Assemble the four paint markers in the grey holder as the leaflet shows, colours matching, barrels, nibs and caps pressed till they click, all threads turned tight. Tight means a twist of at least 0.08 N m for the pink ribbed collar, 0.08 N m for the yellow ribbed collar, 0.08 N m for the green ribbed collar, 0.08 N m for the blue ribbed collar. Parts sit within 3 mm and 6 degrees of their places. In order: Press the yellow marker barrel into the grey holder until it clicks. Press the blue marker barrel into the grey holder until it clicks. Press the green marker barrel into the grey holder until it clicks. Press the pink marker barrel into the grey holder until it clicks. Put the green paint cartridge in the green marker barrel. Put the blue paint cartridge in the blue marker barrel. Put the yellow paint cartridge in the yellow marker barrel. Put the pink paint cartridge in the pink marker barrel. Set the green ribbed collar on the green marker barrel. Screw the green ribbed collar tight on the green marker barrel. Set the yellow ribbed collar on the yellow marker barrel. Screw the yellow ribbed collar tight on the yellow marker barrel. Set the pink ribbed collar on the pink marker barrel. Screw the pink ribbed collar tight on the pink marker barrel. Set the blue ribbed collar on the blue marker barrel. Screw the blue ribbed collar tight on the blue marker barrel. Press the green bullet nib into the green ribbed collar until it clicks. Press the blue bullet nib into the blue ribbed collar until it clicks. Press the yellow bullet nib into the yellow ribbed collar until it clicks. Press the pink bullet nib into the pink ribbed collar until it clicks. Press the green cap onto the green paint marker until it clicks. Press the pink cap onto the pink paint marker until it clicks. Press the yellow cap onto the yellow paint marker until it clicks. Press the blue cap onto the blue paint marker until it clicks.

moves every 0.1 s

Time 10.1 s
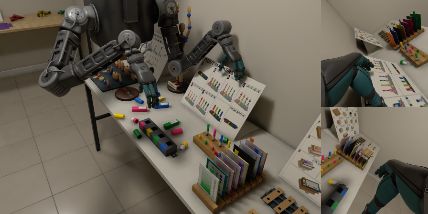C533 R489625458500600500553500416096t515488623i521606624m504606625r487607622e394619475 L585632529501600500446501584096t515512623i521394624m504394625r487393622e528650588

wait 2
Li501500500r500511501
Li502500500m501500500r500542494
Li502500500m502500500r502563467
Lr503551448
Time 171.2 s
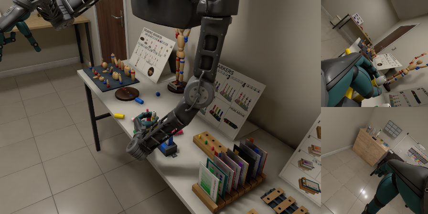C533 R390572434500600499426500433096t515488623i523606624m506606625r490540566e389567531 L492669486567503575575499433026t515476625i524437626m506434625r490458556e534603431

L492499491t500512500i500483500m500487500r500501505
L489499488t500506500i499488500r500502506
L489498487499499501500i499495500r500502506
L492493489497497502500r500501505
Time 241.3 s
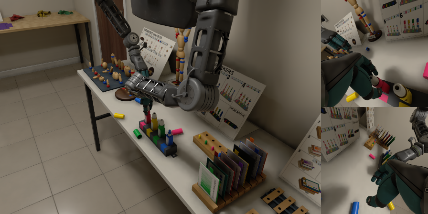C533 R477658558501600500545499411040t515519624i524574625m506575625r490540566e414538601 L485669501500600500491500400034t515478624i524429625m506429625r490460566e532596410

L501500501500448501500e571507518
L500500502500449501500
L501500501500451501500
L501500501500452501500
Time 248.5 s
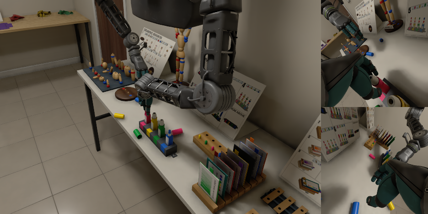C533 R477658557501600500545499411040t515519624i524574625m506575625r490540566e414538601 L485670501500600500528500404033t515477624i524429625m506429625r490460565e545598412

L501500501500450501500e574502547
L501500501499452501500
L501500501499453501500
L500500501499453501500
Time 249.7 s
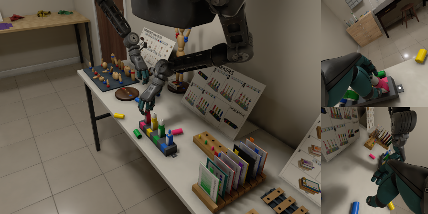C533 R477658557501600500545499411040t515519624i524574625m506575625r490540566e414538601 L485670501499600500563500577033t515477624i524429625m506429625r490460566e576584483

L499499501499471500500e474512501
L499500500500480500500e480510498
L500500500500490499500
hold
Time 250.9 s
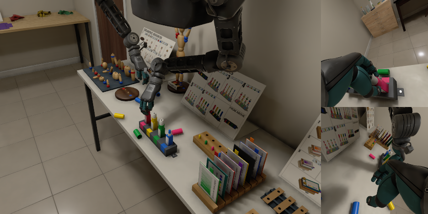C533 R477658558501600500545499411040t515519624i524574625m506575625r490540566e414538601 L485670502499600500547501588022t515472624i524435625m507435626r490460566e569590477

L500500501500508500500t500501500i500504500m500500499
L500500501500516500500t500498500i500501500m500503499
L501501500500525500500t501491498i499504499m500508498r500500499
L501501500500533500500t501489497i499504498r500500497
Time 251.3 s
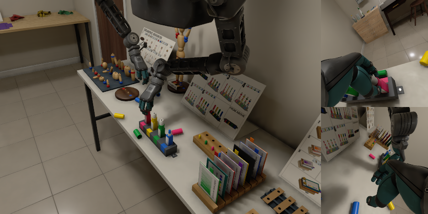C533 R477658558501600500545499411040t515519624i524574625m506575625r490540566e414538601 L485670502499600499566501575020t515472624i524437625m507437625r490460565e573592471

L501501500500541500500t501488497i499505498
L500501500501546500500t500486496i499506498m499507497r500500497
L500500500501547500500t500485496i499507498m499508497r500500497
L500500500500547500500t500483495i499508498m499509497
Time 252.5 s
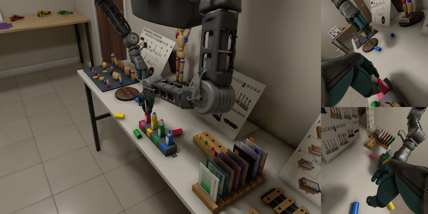C533 R477658557501600500545499411040t515519624i524574625m506575625r490540566e414538601 L485671502498600500536500407017t516470624i524438625m506438625r490458556e536594405

L499500499500530499500
L499501500500523498500
L499500500500519498500
L499500500500518499500
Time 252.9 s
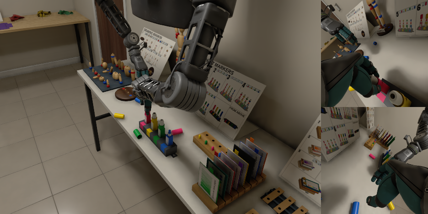C533 R477658558501600500545499411040t515519624i524574625m506575625r490540566e414538601 L485671502499600500499500400017t516470624i524438625m506437625r490458556e516588402

L499500500500519500500e481495505
L499500500500519500500t499483494r500499499e490501508
L500500500500518499500e494503510
L500500500500518499500e495504511
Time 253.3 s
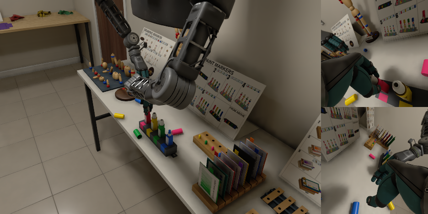C533 R477658558501600500545499411040t515519624i524574625m506575625r490540566e414538601 L485671501500600500471500404017t515470624i524438625m506437625r490457556e510587405

L500500501500518500500
L499500500500518500500
L499500500499519500500
L499500500499519500500
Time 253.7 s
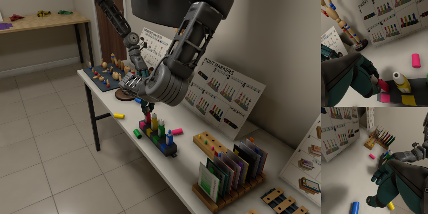C533 R477658558501600500545499411040t515519624i524574625m506575625r490540566e414538601 L485671501500600500446500416017t516470624i524438625m506438625r490457555e504587409

L499500500500518500500
L500500500500518500500
L500500500500518500500t497483494e491500515
L499500500500518500500e496504516
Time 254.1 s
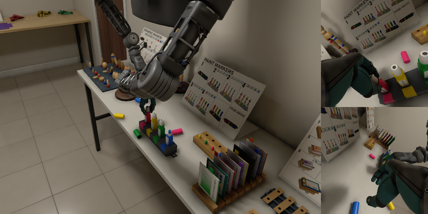C533 R477658558501600500545499411040t515519624i524574625m506575625r490540566e414538601 L485671501500600500425500434017t517470624i524438625m506438625r490457555e499586415

L499500500500514500500
L500500501499509500500e499503509
L500500500499507500500t495483494
L500500500500507500500e501503506
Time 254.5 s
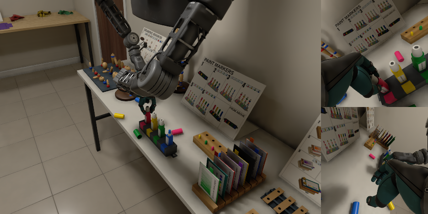C533 R477658558501600500545499411040t515519624i524574625m506575625r490540566e414538601 L485671501500600500415500447017t517470624i524437625m506438625r490457555e498587419

L499500500500506500500
L499500500500506500500e500502506
L499500500500507500500t494483494
L500500500499507500500e500502506
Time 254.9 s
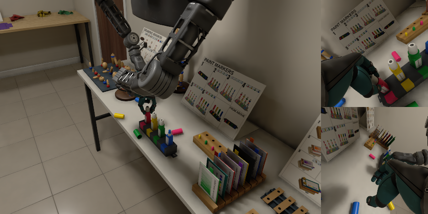C533 R477658558501600500545499411040t515519624i524574625m506575625r490540566e414538601 L485671501500600500411500455017t517470624i524437625m506438625r490457555e499588422

L500500500499506501500
L500500500500506500500t493484494e500502506
L500500500500500500500
hold
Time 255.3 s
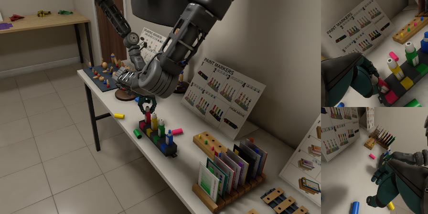C533 R477658558501600500545499411040t515519624i524574625m506575625r490540566e414538601 L485671502500600500408500460017t517470623i524437625m506438625r490457555e499589423

hold
hold
hold
R501501502500496500500t500497500i500503500m500503500 Lt495485496i499507498m500507497
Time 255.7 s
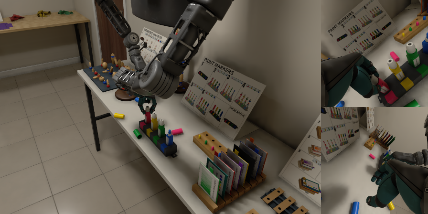C533 R477658558501600500546499411040t515519624i524575625m506575625r490540566e414538601 L485671501500600500409500459017t516470623i524437625m506438625r490457555e500589423

R503502504499491501500t500495500i500505500m500505500 L500500500500501500500t497493498i499503499m500503499
R506504508499487502500 Lt500501500i500499500m500499500
R510506512499483502500 L500499500t500503500i500497500m500497500e502502501
R514510518498478502500 L500493500t500504500i500496500m500495500e507504500
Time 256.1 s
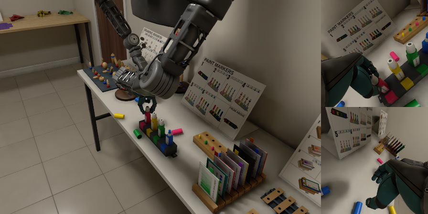C533 R480660562498600498565499424050t515515624i524579625m506579625r490540566e414539601 L485671502500600500409500459022t516473624i524435625m506436625r490457555e500590423

R517513522497473502500 L500487500t499510500i500490500m500489500r500501503e510506498
R520516525496469502500 L501480499500499500500t499508500r500501505e511505495
R521519528496467502500 L502475499500497500500t499505500i500494500r500501505e508502491
R521522529496467502500 L506474497500490500500m501498500r500501505
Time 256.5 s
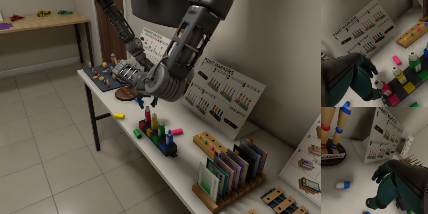C533 R489668573497599490592499462050t515514624i524579625m506580625r490540566e418545602 L486661501500600500410500456040t515481624i524426625m506426625r490458560e504591420

R520524528496467502500 L512477494500482500500t500500501r500501505
R518525524497470501500 L521482488500475500500r500501504
R515524520497475500500 L530486485500470500500r500501503
R511524514498480500500 L536490482500467500500
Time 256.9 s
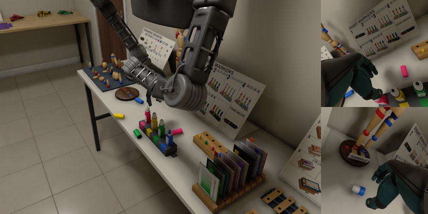C533 R496679583501599483600500504050t515514624i524579625m506580625r490540566e421556598 L496653496499600500435500424040t515481625i524425625m507426625r490460565e519592406

R507522509499485500500 L539494481500466500500
R504518504499491499500e503517491 L540496480500465500500
R500514501e501512492 L540498479500466500500
R500507501e500507495 L541499479501466500500
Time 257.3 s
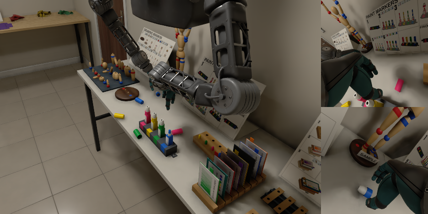C533 R498686584503598482599499515050t515514624i524579625m506580625r490540566e422564594 L513652487500600500482500402040t515481625i524425625m507426625r490460566e551586393

Re500502499 L541501479501466500500
L541503479500467500500
L540503479499467500500
L539503481499469501500
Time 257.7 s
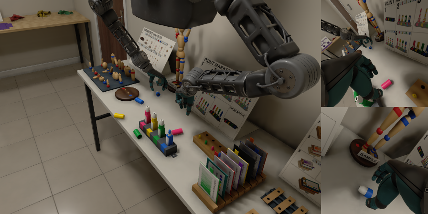C533 R498686584503598482599499515050t515514624i524579625m506580625r490540566e422564594 L531652477500600500533500405040t515481625i524425625m507426625r490460566e582568389

L536504482500471501500
L531504484500475500500
L526504487500479500500
L521504490499482501500
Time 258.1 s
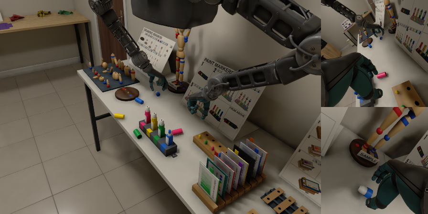C533 R498686584503598482599499515050t515514624i524579625m506580625r490540566e422564594 L543654471500600501564501423040t515481625i524425625m507426625r490460566e598552392

L520503490499483500500
L520503490500483500500
L520503489500483500500
L521503490499482500500e512485509
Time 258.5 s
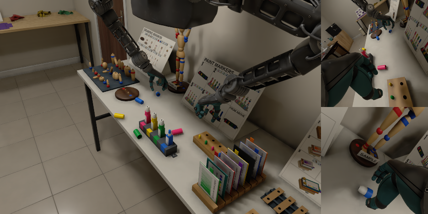C533 R498686584503598482599499515050t515514624i524579625m506580625r490540566e422564594 L552655466500600501581500442040t515481625i524425625m507426625r490460566e605544397

L521503490499482500500e507489505
L522503489500479501500e501493499
L525504487500475501500e497498496
L523503488500475501500e497501496
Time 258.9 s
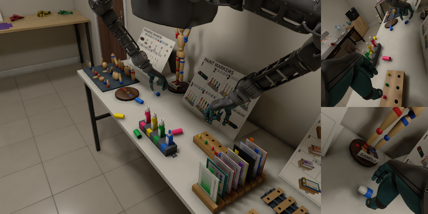C533 R498686584503598482599499515050t515514624i524579625m506580625r490540566e422564594 L562657461500600500596500472040t515481625i524425625m507426625r490460566e606541396

L518503491500478500500e499504500
L512502494500484500500
L507501497500488500500
L504501499500493500500
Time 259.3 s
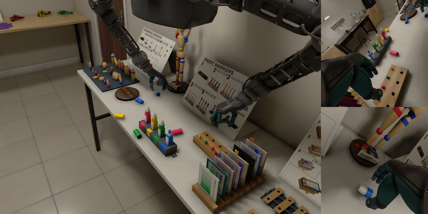C533 R498686584503598482599499515050t515514624i524579625m506580625r490540566e422564594 L567657458499600501600501494040t515481625i524425625m507426625r490460566e606542397

hold
hold
R500504499500499500500t500503500i500498500m500498500
R500509499t500506500i500495500m500495500
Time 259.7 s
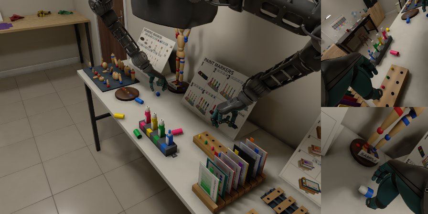C533 R498687584504598482599499516047t515516624i524578625m506578625r490540566e422565594 L567657459499600501600501495040t515481625i524425625m507426625r490460566e607542397

R500512499500498500500
R499513499500498500500t500504500i500495500m500495500
R499513499500498500500t500503500i500495500m500495500
R499510499500498500500t500503500i500495500m500495500
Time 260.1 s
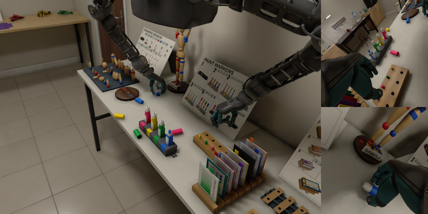C533 R498693584504598482598499518035t515521624i524572625m506572625r490540566e422570589 L567657458499600500600501495040t515481625i524425625m507426625r490460566e607542397

R500505500t500503500i500495500m500495500
Rt500504500i500495500m500495500
Rt500504500i500495500m500495500
Rt500504500i500495500m500495500
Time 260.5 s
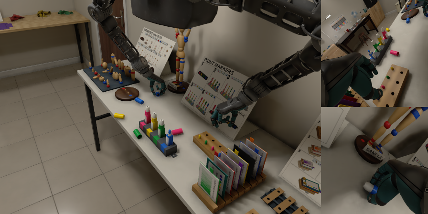C533 R498694584504598482598499519025t515525624i524565625m506566625r490540566e422572588 L567657459499600501600501495040t515481625i524425625m507426625r490460566e607542397

Rt500504500i500495500m500495500
Rt500504500i500495500m500495500
Rt500499500i500495500m500500499
Rt500502499i500499499m500499499
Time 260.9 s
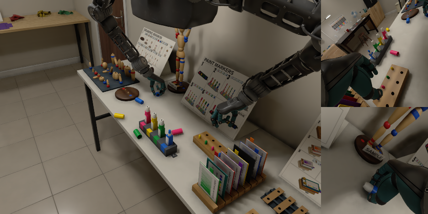C533 R498693584504598482598499519022t515525625i524561626m506563625r490540566e422571588 L567657459499600501600501495040t515481625i524425625m507426625r490460566e607542397

R500495500t500509498i499497499m500496499r500500499
R501487500t501517496i499495498m500493498r500500497
R501480499502502501500t502519495i499493498m499491497
R501475496504504501500i499492497m499491496r500500497
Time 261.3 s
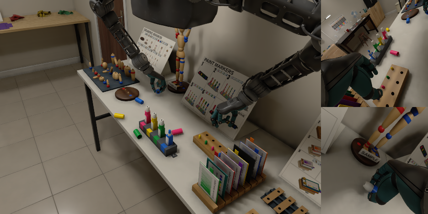C533 R498687583503599485599499517019t515528624i524561625m506563626r490540563e423566593 L567657459499600501600501495040t515481625i524425625m507426625r490460566e607542397

R501471488508506501500i498491497m499490496r500500497
R501469478511509502500t501517495
R503468467514512502500r500500497
R504468459517514501500
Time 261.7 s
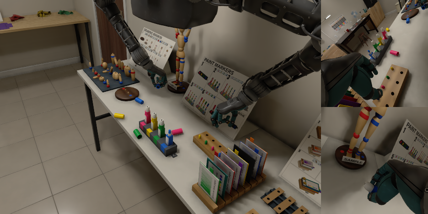C533 R499673573500600503600500502018t516528624i523560625m506562625r490540560e425557600 L567657459499600501600501495040t515481625i524425625m507426625r490460566e607542397

R504471453518515500500t501518495i499492498r500501497
R505474451518515499500
R505477449518515498500
R504480448518515497500r500501499
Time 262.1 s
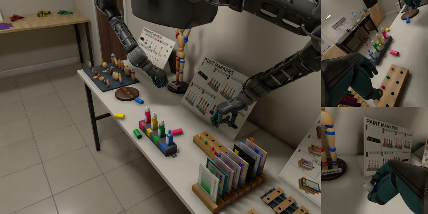C533 R500663555505596526598500482019t516528624i523560625m506562625r490541557e428562598 L567657459499600500600501495040t515481625i524425625m507426625r490460566e607542397

R504482446518515495500
R505484446518516494500
R504486447518516494500r500501499
R504487447517515493500
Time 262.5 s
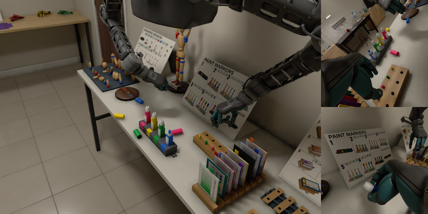C533 R503654530524583550590500457019t515528624i523560626m506562625r490542556e434577590 L567657459499600500600501495040t515481625i524425625m507426625r490460566e607542397

R503489446516515491500
R503491446516515490500
R503492447516515489500
R504494447515516489500
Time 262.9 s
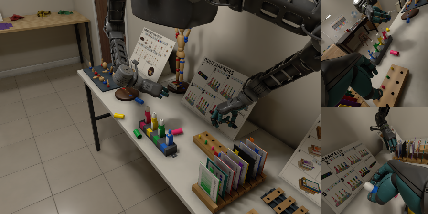C533 R505649507549563560578500437019t516528624i523560626m506562625r490543556e441590576 L567657458499600500600501495040t515481625i524425625m507426625r490460566e607542397

R504496448514516488500
R503498448514516487500e521519466
R503501448513516486500
R504504449512516485500
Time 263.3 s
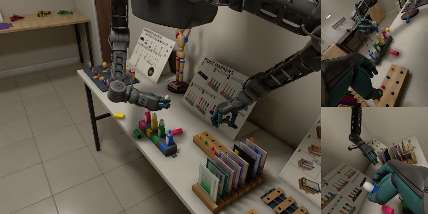C533 R507647483574538556561500421019t515528624i523560626m506562625r490543556e450599560 L567657458499600500600501495040t515481625i524425625m507426625r490460566e607542397

R503508452511516484500t500518495
R503512455510516484500
R504517462508515485500
R503521469507513487500
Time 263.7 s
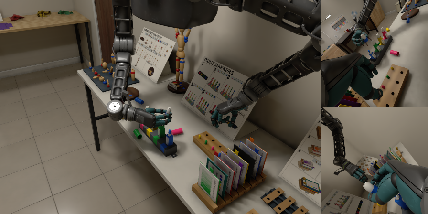C533 R509652464591510541541499409018t515528624i523560625m506562625r490543556e457603544 L567657458499600500600501495040t515481625i524425625m507426625r490460566e607542397

R502524480505511490500
R501524488503508493500
R501520496502504496500
R500514499
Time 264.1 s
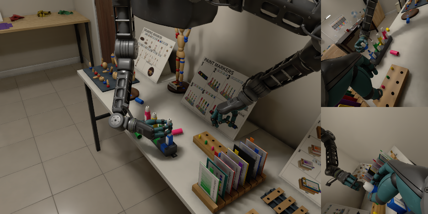C533 R510661459595499533533499405018t515528624i523560625m506562625r490543556e461604532 L567657458499600500600501495040t515481625i524425625m507426625r490460566e607542397

R500507500500501500500
R500503500
hold
hold
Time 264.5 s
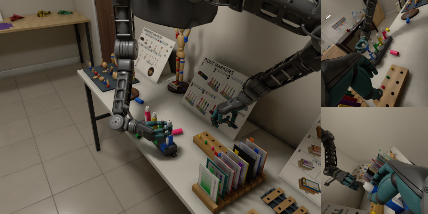C533 R510662459595499532532499405018t515528624i523560625m506562625r490543556e461604530 L567657459499600501600501495040t515481625i524425625m507426625r490460566e607542397

R501501500499500500500
R501502500498500499500
R501503499498500499500
R501504499498500500500
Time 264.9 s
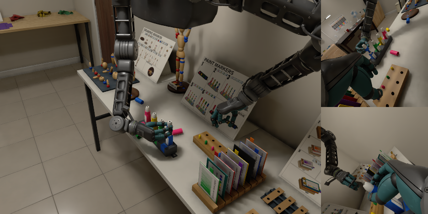C533 R510663459595499532532497405018t515528624i523560625m506562625r490543556e461603528 L567657458499600500600501495040t515481625i524425625m507426625r490460566e607542397

R502505500498500503500
R502505500497500507500
R501506501497500508500
R501507501498500507500
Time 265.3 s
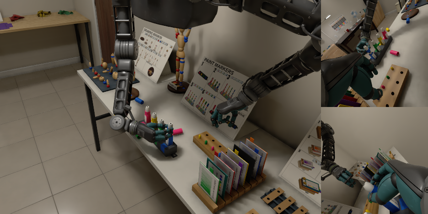C533 R511666459594509532532496405018t515528624i523560625m506562625r490543556e461604530 L567657459499600501600501495040t515481625i524425625m507426625r490460566e607542397

R502505501498500506500
R501503500498500506500
R500502500498500504500
R500503500
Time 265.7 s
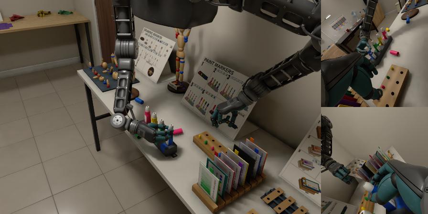C533 R511668459594516531532496405018t515528624i523560625m506562625r490543556e461604532 L567657459499600501600501495040t515481625i524425625m507426625r490460566e607542397

R500502500
R499501500
R497501499501500499500
R496501499501500498500
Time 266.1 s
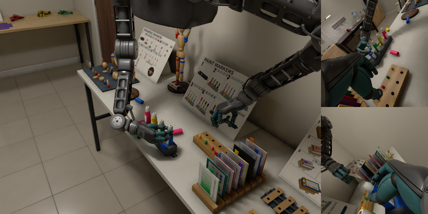C533 R511668459594515531532496405019t515528624i523560625m506562625r490543556e461604531 L567657459499600501600501495040t515481625i524425625m507426625r490460566e607542397

R497501498502500495500
R498501499503500493500e494500483
R500502499503500491500
R500502500503500490500e493496472
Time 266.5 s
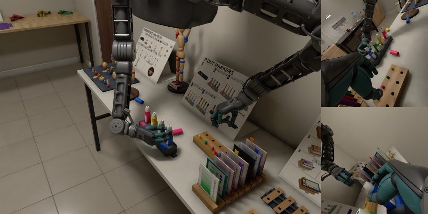C533 R510669459595502532532496405018t514527624i523560625m506562625r490543556e459603524 L567657459499600501600501495040t515481625i524425625m507426625r490460566e607542397

R501501500
R500501500
hold
hold
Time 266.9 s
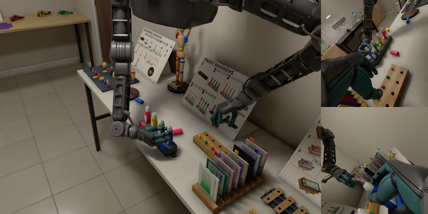C533 R510669459595499532532496405019t514527624i523560625m506562625r490543556e458602519 L567657459499600501600501495040t515481625i524425625m507426625r490460566e607542398

R500500500t501513497i499495498m500492497e496501500 L498499499500496500500t500503500i500497500m500497500
R499499499t500505499i500498499m500497499e494501501 L496499499500491500500
Rt500499500i500501500m500501500 L493498500500486500500
Rt500497500i500503500m500503500 L489497501500482500500
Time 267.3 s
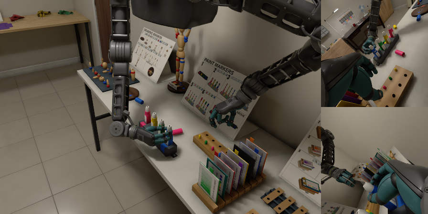C533 R510669458595499532532496405022t514525625i523561625m506563626r490543556e456602520 L565657458499600501599501511045t515483625i524423625m507423625r490460566e608543399

R494500498t500496500i500505500m500505500 L484496501500476500500e503512512
R487500496t501490500i500514500m500512500r500498504e489499494 L479495501499472500500e504516516
R480499494499500501500t501494500i500511500m500510500r500499505e483499496 L473494500499468500500
R474499494499501504500t501497500m500506500r500499505 L471494501500464500500
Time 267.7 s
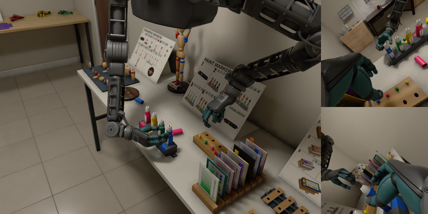C533 R504668457595501532532495405041t515518625i523573625m506574625r490541560e452602518 L555654459499600500585500553045t515483625i524423625m507423625r490460566e610549406

R469496495498502509500t500501500r500499506 L469494502500463500500
R465493500496504513500r500499505 L468494502500463500500
R462488505495505517500 L469494502500465500500
R462485508494505520500r500500502 L471495502499467500500
